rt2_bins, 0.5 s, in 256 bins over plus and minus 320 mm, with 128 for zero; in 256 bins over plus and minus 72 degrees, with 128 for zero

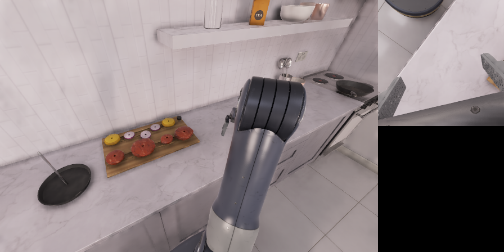R 373 -309 229, 1 20 -98, 54 82 18, 110. Base. Camera 16 113 701, 69 -36 -63, -46 -89 0

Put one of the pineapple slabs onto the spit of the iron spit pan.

0 176 146 112 146 138 71 0 128 128 128
